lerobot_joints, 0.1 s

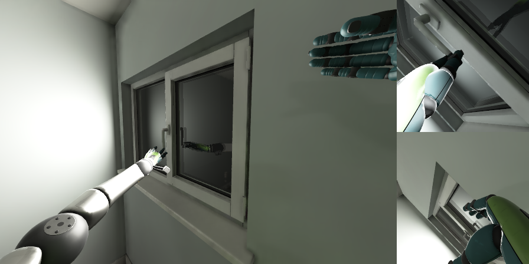R joints 42 118 22 125 90 -29 134, 312 -214 1630, 52 85 10, 79 -53 31, 96, tips 15 -12 123, 21 106 124, 4 106 125, -13 107 122, -28 104 102. L joints 99 4 -112 19 -124 12 -131, 937 152 1259, 76 4 -65, -65 15 -75, 14, tips 56 -104 74, 32 -142 99, -12 -124 125, -17 -145 97, -39 -121 88. Camera 142 -10 1517, 99 -10 -8, -11 -99 0
{"right_j1.pos": 42.4, "right_j2.pos": 118.3, "right_j3.pos": 22.4, "right_j4.pos": 125.5, "right_j5.pos": 90.0, "right_j6.pos": -29.4, "right_j7.pos": 134.1, "right_grip.pos": 100, "right_thumb_x.pos": 14.9, "right_thumb_y.pos": -12.0, "right_thumb_z.pos": 123.1, "right_index_x.pos": 21.1, "right_index_y.pos": 105.6, "right_index_z.pos": 124.2, "right_middle_x.pos": 3.9, "right_middle_y.pos": 106.3, "right_middle_z.pos": 125.3, "right_ring_x.pos": -12.6, "right_ring_y.pos": 106.7, "right_ring_z.pos": 121.6, "right_little_x.pos": -28.1, "right_little_y.pos": 104.4, "right_little_z.pos": 102.2, "left_j1.pos": 99.5, "left_j2.pos": 4.1, "left_j3.pos": -112.2, "left_j4.pos": 18.7, "left_j5.pos": -124.3, "left_j6.pos": 11.7, "left_j7.pos": -130.6, "left_grip.pos": 15, "left_thumb_x.pos": 55.6, "left_thumb_y.pos": -103.7, "left_thumb_z.pos": 74.1, "left_index_x.pos": 31.7, "left_index_y.pos": -141.9, "left_index_z.pos": 98.8, "left_middle_x.pos": -11.7, "left_middle_y.pos": -124.2, "left_middle_z.pos": 124.7, "left_ring_x.pos": -17.2, "left_ring_y.pos": -145.2, "left_ring_z.pos": 97.2, "left_little_x.pos": -39.3, "left_little_y.pos": -120.9, "left_little_z.pos": 87.9}

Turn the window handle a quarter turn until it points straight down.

{"right_j1.pos": 42.2, "right_j2.pos": 118.6, "right_j3.pos": 22.5, "right_j4.pos": 125.5, "right_j5.pos": 89.8, "right_j6.pos": -29.3, "right_j7.pos": 134.5, "right_grip.pos": 100, "right_thumb_x.pos": 14.9, "right_thumb_y.pos": -12.0, "right_thumb_z.pos": 123.1, "right_index_x.pos": 21.1, "right_index_y.pos": 105.6, "right_index_z.pos": 124.3, "right_middle_x.pos": 3.9, "right_middle_y.pos": 106.3, "right_middle_z.pos": 125.3, "right_ring_x.pos": -12.6, "right_ring_y.pos": 106.7, "right_ring_z.pos": 121.6, "right_little_x.pos": -28.1, "right_little_y.pos": 104.3, "right_little_z.pos": 102.2, "left_j1.pos": 101.1, "left_j2.pos": 6.0, "left_j3.pos": -112.6, "left_j4.pos": 24.3, "left_j5.pos": -129.1, "left_j6.pos": 16.0, "left_j7.pos": -123.0, "left_grip.pos": 23, "left_thumb_x.pos": 55.8, "left_thumb_y.pos": -103.8, "left_thumb_z.pos": 74.1, "left_index_x.pos": 29.7, "left_index_y.pos": -140.9, "left_index_z.pos": 100.9, "left_middle_x.pos": -7.7, "left_middle_y.pos": -148.2, "left_middle_z.pos": 106.7, "left_ring_x.pos": -17.2, "left_ring_y.pos": -145.3, "left_ring_z.pos": 97.1, "left_little_x.pos": -39.3, "left_little_y.pos": -119.9, "left_little_z.pos": 88.9}
